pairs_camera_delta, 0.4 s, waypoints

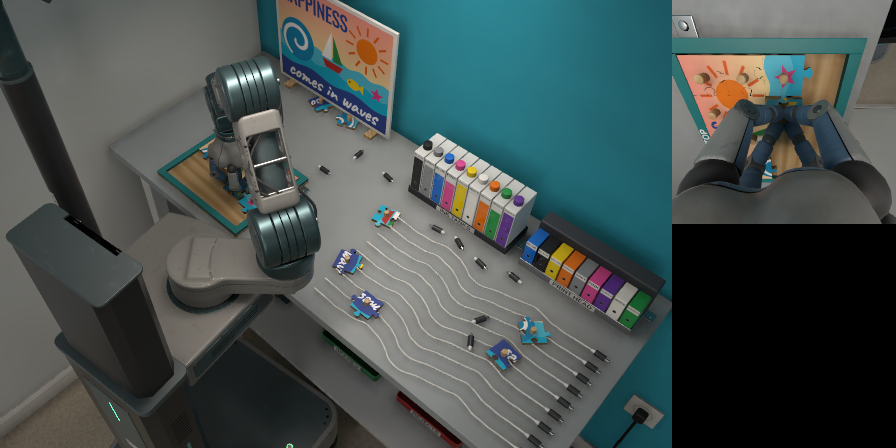R -237 -100 1663, 0 63 77, -100 3 -3, 7, tips 0 -13 157, 12 0 157, 0 13 157, -13 0 157. Base. Camera 1270, 1 -63 -77

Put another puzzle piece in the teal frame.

position x=+0 y=+7 z=+8 rotation rx=-0.1 ry=+0.1 rz=+0.0 grip=-7 thumb thumb_x=+0 thumb_y=+9 thumb_z=-5 index index_x=-14 index_y=+0 index_z=-8 middle middle_x=+0 middle_y=-15 middle_z=-9 ring ring_x=+14 ring_y=+0 ring_z=-8 | base forward=+0 left=+0 turn_left=+0.0
